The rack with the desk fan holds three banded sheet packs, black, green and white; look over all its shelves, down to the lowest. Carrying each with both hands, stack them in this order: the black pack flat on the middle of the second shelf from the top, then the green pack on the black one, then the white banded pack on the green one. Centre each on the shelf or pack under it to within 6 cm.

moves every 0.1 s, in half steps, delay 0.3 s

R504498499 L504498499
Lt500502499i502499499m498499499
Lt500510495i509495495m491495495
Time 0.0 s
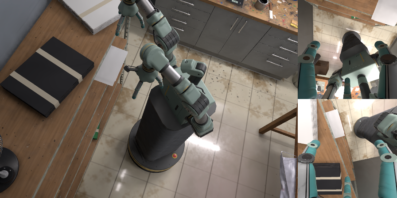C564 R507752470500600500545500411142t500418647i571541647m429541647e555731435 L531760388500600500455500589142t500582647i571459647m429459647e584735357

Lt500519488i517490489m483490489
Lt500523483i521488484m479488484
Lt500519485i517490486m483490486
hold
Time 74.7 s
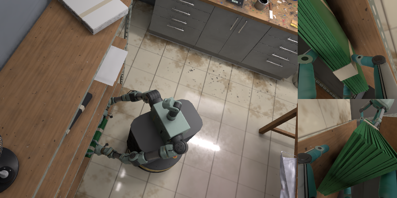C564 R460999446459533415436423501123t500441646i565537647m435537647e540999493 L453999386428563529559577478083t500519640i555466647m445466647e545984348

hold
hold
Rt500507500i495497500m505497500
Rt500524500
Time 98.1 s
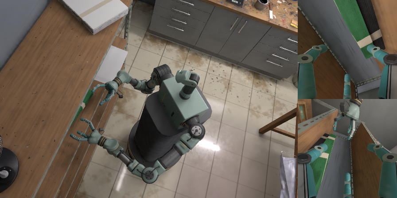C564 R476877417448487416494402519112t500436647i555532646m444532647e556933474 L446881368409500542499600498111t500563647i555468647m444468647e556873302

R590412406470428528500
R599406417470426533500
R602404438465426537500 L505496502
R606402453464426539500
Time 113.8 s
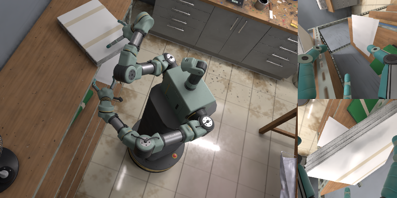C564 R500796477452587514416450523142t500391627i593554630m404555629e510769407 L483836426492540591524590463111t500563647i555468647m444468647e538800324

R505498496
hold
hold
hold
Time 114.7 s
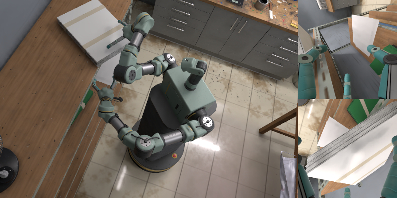C564 R501796476452587514416450523142t500391627i594554630m404555629e510769407 L483836426492540591524590463111t500563647i555468647m444468647e538800324

R498484552509472490500
R493486556510468492500
R482490554507466497500
R474496550505466502500
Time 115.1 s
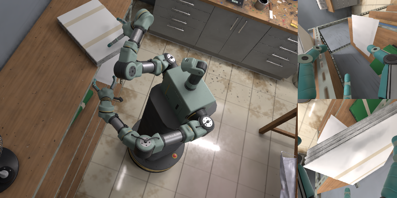C564 R501794482455588512413453513142t500391627i594554630m404555629e510764413 L483836426492540591524590463111t500563647i555468647m444468647e538800324

R466502545500468506500
R462506540497470510500
R463506538495470508500
R465504537492472507500
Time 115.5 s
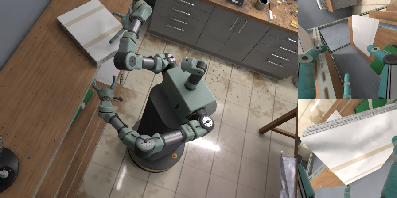C564 R497793490455589507411455495142t500391627i594554630m404555628e509758423 L483836427492540591524590463111t500563647i555468647m444468647e538800324

R470500539491474504500
R476498537492476501500
R482496532494480500500
R488496526494484500500
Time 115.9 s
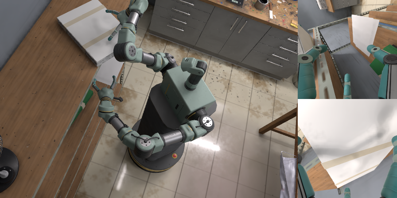C564 R491794496451587496415451482142t500391627i594554630m404555628e509753433 L483836427492540591524590463111t500563647i555468647m444468647e538800324

R493496515
hold
hold
hold
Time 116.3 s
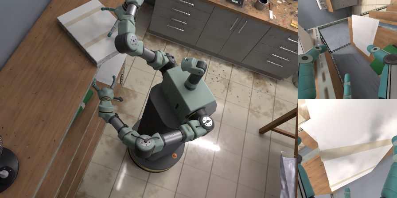C564 R488794501452587487417450475142t500391627i594554630m404555629e510750441 L483836427492540591524590463111t500563647i555468647m444468647e538800324

hold
hold
R504498500
hold
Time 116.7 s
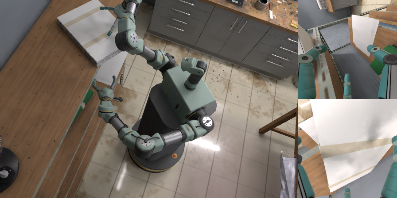C564 R487794502452587486417450474142t500391627i594554630m404555629e510749441 L483836426492540591524590463111t500563647i555468647m444468647e538800324

R504498500
R503498501
hold
hold
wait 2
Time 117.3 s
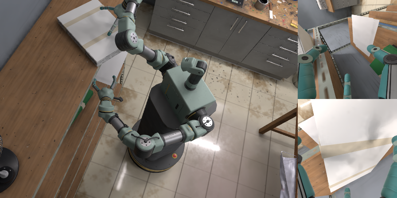C564 R487795502452587486417450475142t500391627i594554630m404555629e509750442 L483836427492540591524590463111t500563647i555468647m444468647e538800324

R495510493500498500500
R485524489
R480540486
R481550488
R488554490
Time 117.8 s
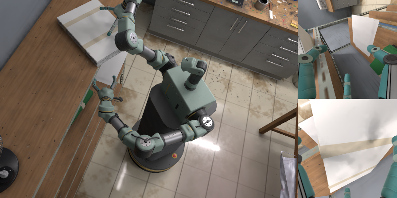C564 R486796502452587485417450474142t500391627i594554630m404555628e508751441 L483836427492540591524590463111t500563647i555468647m444468647e538800324

R496554489
R505552485
R507552478
R506546466503498497500t500499500i502497500
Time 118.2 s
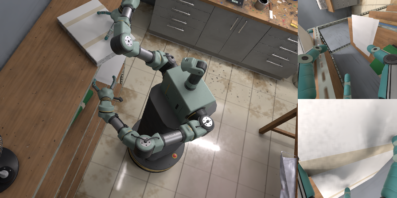C564 R483804500452587485417450474142t500391627i594556629m404556628e504756440 L483836427492540591524590463111t500563647i555468647m444468647e538800324

R505536451i503494500m502495503
R505528440i504492501m503494505
R506524431506496493500i504490501m504493506
R506522427i505489501m505491507
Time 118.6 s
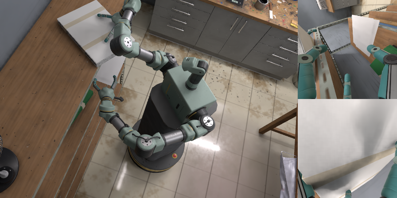C564 R484808497450585483419447475142t500390627i593562627m402560624e503758438 L484836427492540591523590463111t500563647i555468647m444468647e538800324

R506520427t500501500i504488502m506490508
R505522430503494492500i505487502m507490508
R506520431i505487502m508490509
R506516438i505486502m509490509
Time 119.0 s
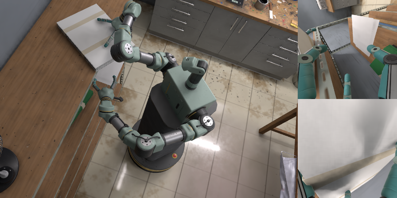C564 R484808488449585484419447474142t500390627i593562627m401558624e505760428 L483836426492540591523590463111t500563647i555468647m444468647e538801324

R505508447505494492500m509489509
R504490460m509489509
R507470474i503487503m509489509
R515454488i502488503m509490508
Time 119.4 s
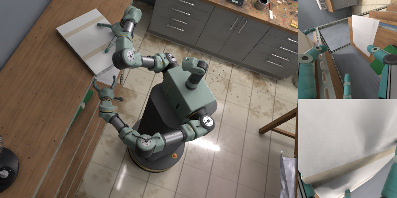C564 R484808480449585484420447474142t500391627i596558627m402557626e507762420 L483836427492540591524590463111t500563647i555468647m444468647e538800324

R527442498m508494506
R534440506i498499501m505496503
R534446511i498505499m498504498 L506496500
R525464510i498507499m494508495
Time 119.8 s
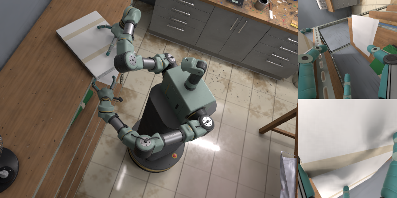C564 R485803477452586484418450472142t500392627i599546629m410547634e511759417 L483836426492540591524590463111t500563647i555468647m444468647e538800324

Ri498508499m494508495 L504498500
Rm496505496
hold
hold
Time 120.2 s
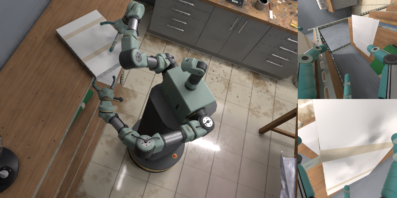C564 R490796478453587484418450471142t500392627i596552629m406553630e516753419 L483836427492540591523590463111t500563647i555468647m444468647e538800324

R506496498
hold
hold
L504496500
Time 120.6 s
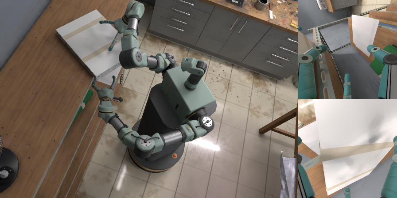C564 R489796478453587484418450471142t500392627i595555629m405555629e516753419 L483836426492540591524590463111t500563647i555468647m444468647e538800324

R504496499
hold
hold
hold
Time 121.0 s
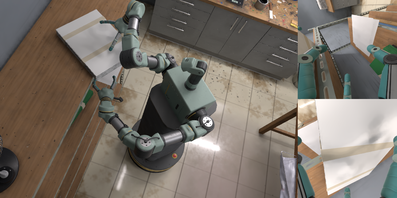C564 R490796478453587484418450471142t500392627i595555629m405555629e516753419 L483836426492540591524590463111t500563647i555468647m444468647e538800324

hold
R508498503497498503500t500505504i496498503m504498503 L508492486503498501500
R509498507494496507500t500513510i489493508m512493508 L509486473506496500500
R513498512493494511500t500512511m512493509 L511480462509492501500
R513498512494492513500t500511509i490494507m511494508 L513476455511492500500
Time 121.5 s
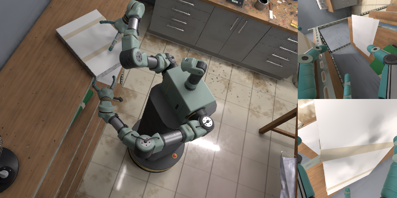C564 R489796478453587484418450471142t500392627i595555629m405555629e516753419 L483836426492540591524590463111t500563647i555468647m444468647e538800324

R516498513492492514500t500510508i491495507m510494508 L514472452511490500500
R514500514492492514500t500512508i489494508m511494508 L512470448511490502500
R512500515493492515500t500511507i490494508m510494508 L511464451510490503500
R512502515493492515500t500511504i489494506m510494505 L509460452510490503500
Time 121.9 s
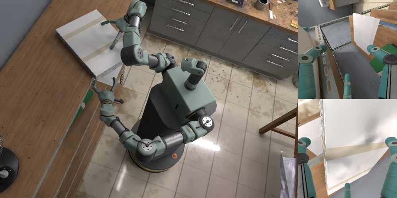C564 R491796480449583479422445470142t500405639i584548637m417548638e518749423 L484833421488536593525591468111t500563647i555468647m444468647e542801316

R512502515493492515500t500509502i490494504m511494503 L505452457508492503500
R512504515492494514500t500507500i489494502m511493501 L501444463506492504500
R511502513494494513500i489494501m510494500 L498440473501492504500
R511504513493494511500t500503500i490494500m509495500 L495438481500494504500
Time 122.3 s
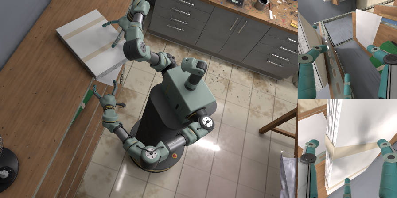C564 R492796482443578474428438469142t500419647i572541646m429541646e520744429 L485828413483531594525593474111t500563647i555468647m444468647e547800309

R511504513495494510500t500507500i492495500m504498500 L493438488500494504500
R509504514495494510500t500509500i497498500m504498500 L493438494500496504500
R511502513493494511500t500510500i497499500 L494442500498498505500
R511502513493494511500t500500501i495497500m506497500 L495444504498500507500
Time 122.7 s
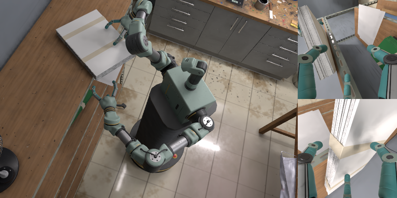C564 R493797484439573469434432469124t500425647i559534647m442534647e522741435 L484819409479529593524594476111t500563647i555468647m444468647e549795307

R513500512492494512500t500508502i482490500m518490500 L497450508498502507500
R515500511492494514500t500502500i500500499m501500500 L499454509498502507500
R515500511492492514500t500502499i501501500m499500500 L500462511499504509500
R517500511494492513500t500499498i509505499m491504499 L501466513499506509500
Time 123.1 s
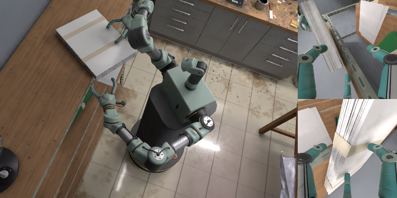C564 R494798486436568464439427469112t500433647i554531647m446531647e524738442 L482810409477529593522595476111t500563647i555468647m444468647e550789309

R514500510493492511500 L502474512498506507500
R514500510493494511500m497502500 L502480512498506507500
R514500508492494512500 L502482512500506506500
R515498507493494511500 L503484514500506506500
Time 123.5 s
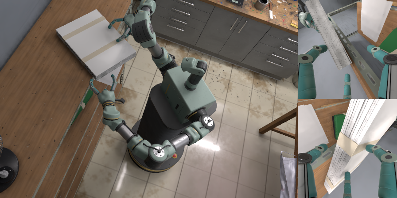C564 R496798488433562459446421470108t500436647i553531647m447531647e528735449 L481804410478529593517595475111t500563647i555468647m444468647e549787311

R515498505493494511500 L505486513500506506500
R515498505493492511500 L505488513500508504500
R513498506493494511500 L504490511500508504500
R512498504493494511500 L504490511500506504500
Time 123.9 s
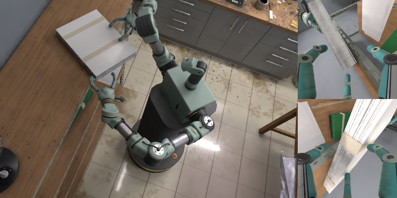C564 R497798489431556454452417471111t500437646i555532646m445532647e532732455 L481802413480528594513596474111t500563647i555468647m444468647e548786313

R512498504493494511500 L504490511500506506500
R511498502493494511500 L504490511500506506500
R511498502495494510500 L504490511500506506500
R511498502495494510500e506500528 L504490511500506504500
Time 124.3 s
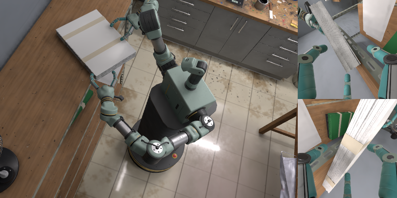C564 R499798490429550450458413473111t500437646i555532646m445532647e536731462 L482801415483528594510596473111t500563647i555468647m444468647e547786315

R510498503495494510500e499504526 L505492509500506504500
R509498501495496508500e493506522 L505492507
L504494505499502503500
R506498500499498503500
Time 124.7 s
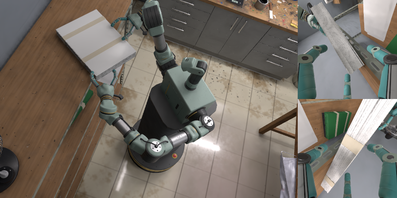C564 R500798490428544446464410474111t500437646i555532646m445532647e538730467 L482799417485528595506596473111t500563647i555468647m444468647e546787317

hold
hold
hold
hold
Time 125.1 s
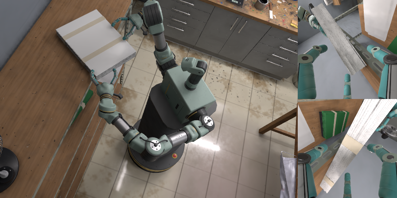C564 R501798491428541444467409475111t500437646i555532646m445532647e538730469 L482799418486528595505596472111t500563647i555468647m444468647e545786317

hold
R500498500
hold
hold
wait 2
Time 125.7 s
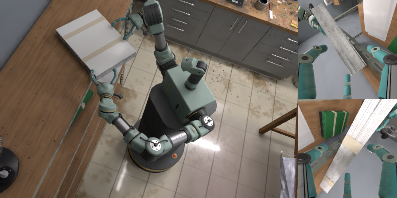C564 R500798491428541444467409475111t500437646i555532646m445532647e538731469 L482799418486528595504596472111t500563647i555468647m444468647e545786317

R496496489 L502498516
R487498482 L501498536
R477500472 L498500556
R473502468 L495502566
R473506468 L496506568
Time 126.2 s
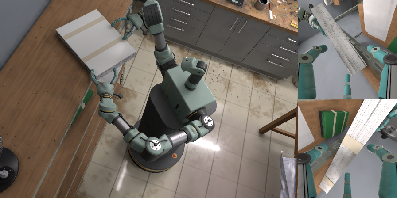C564 R499798490428541444467409475111t500437646i555532646m445532647e537731468 L482799420486528595504596472111t500563647i555468647m444468647e544786319

R475510469 L498510563
R479510474 L501512553
R485510478 L501512542
R491506486 L502506527
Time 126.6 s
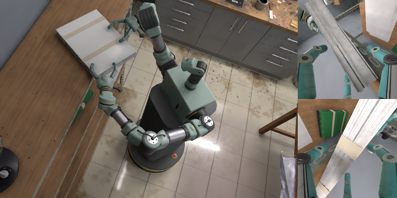C564 R494800485428541444467409475111t500437646i555532646m445532647e532732463 L480800430486528595504596472111t500563647i555468647m444468647e541786326

R496502491
Lm501501500
Ri500499501m501499500 L503500503
hold
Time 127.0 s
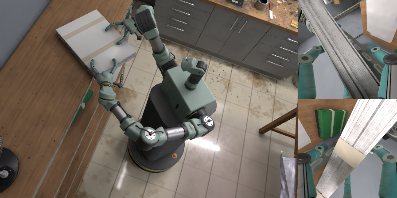C564 R492801482428541444468409475111t500437646i555532646m445533647e530734461 L480802436486528595504596472111t500563647i555468647m444468647e539787330

Rm501498499
hold
Lt500489500
Lt500475500
Lt500487504
Rm500498501 Lt500478499
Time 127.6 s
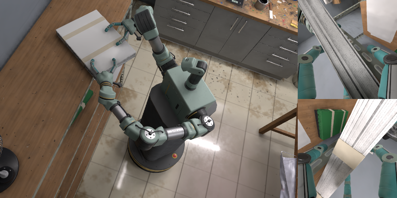C564 R491801482428541444467409475111t500437646i555532647m445532646e529734460 L480802436486528595504596472111t500563647i555468647m445468646e539787331

Ri500498500 Lt500471490
Lt500470490
Lt500473486
Lt500474485
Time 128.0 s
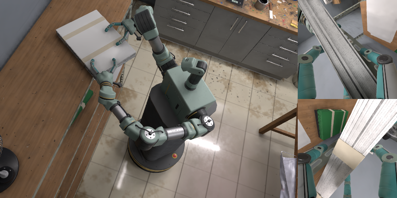C564 R492801482428541444467409475111t500437646i555532647m445532646e529734460 L480802436486528595504596472095t500539648i555468647m445468646e539787331

Li500504500m501504500
Lt500479487i499507500m502507501
Rm501499500 Lt500481489i499508501m502509501
hold
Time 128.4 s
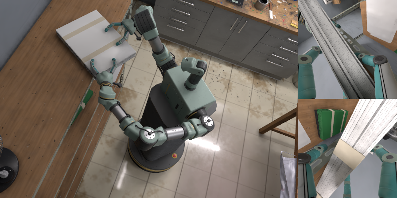C564 R491801482428541444467409475111t500437646i555532647m445531647e530734460 L480803436486528595504596473087t500523642i555464646m444464646e539788330

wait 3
Ri499497499 L505494496
hold
hold
Ri499496500 L505494496
Ri499496501m501500501
hold
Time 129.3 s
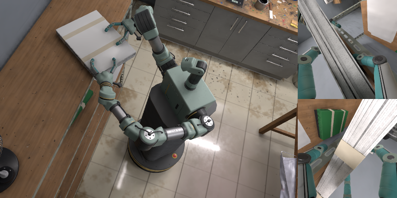C564 R491801482428541444467409475111t500437646i556533646m445532647e530734460 L480802436486527595504596473086t500521641i555464646m445464646e539788330

L505494496
Rt500511500m500499500
Rt500524501
Rt500513504
Rt500522499
Rt500529491
Rt500530491
Rt500527487
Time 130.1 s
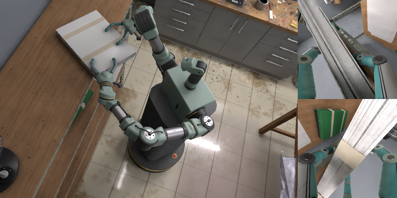C564 R491801482428541444467409475100t500454649i556533646m445532647e530734460 L480802436486527595504596473086t500521641i555464646m445464646e539788330

Rt500526485i499493501
hold
Ri499489502m501495501
Rt500520488i498487501m502493501
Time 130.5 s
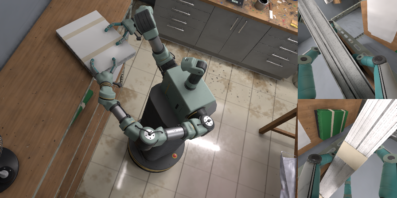C564 R491802482428541444467409475088t500475644i555537646m445534647e529734460 L480802436486527595505596473085t500520641i555463646m444464646e539788330

hold
hold
hold
hold
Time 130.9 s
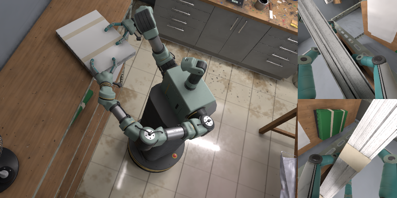C564 R491801482428540444468408476087t500478641i556538646m445537646e530734461 L480802436486527595505596473085t500520641i554462646m444465646e539788330

R506494500
hold
L506496498
R506494500
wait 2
R506478500503500501500 L506480498497500503500
R506460498503500503500 L507462495498500505500
R505444490504496505500 L510444488496496506500
R504438481502492506500 L515432477494494507500
R503434469498488505500m502496501 L522424462491488505500
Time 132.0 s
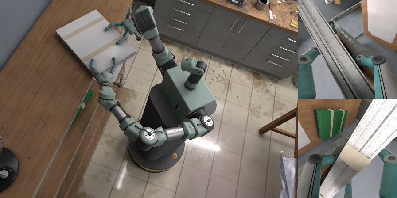C564 R491800482428540444468408476087t500478641i555538646m445536646e531733460 L480801436486527595505596473085t500520641i554462646m444465646e539787330

R500436460495484504500i500485501 L525422452489484506500m504504501
R497440452494482502500 L528424444487482505500i502512501
R496446450494480502500 L527430443486482503500
R496456455494482502500i501485501 L526440450488484502500
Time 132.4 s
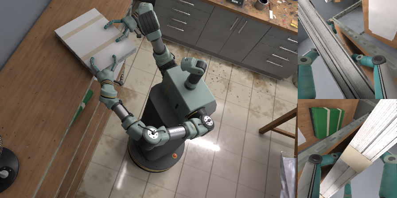C564 R491792479429538440470407477086t500479641i554540645m444534647e536731455 L481791432482529594505596472085t500520641i553460646m443467646e545777327

R497466465496486501500 L522452462491486504500
R500478478 L514468475
R502486489
L506492493495498504500
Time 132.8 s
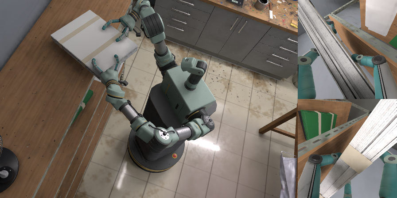C564 R490784471435534432473406479087t500479641i554540645m444534647e540729451 L484781424474533590508594467085t500520640i553460646m443467646e554766323

R504494499503498503500
R506494500 L506496498
hold
hold
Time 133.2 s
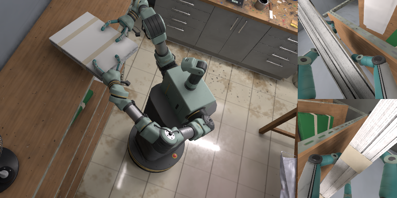C564 R489782469437534430473406480087t500479641i554540645m444534647e540729450 L485779422471535589508594466085t500519640i553460646m443467646e555763322

hold
R503486486501494502500 L511482485493496505500
R498476471499490503500 L516466470491490504500
R494464451494482502500 L525446452486484503500
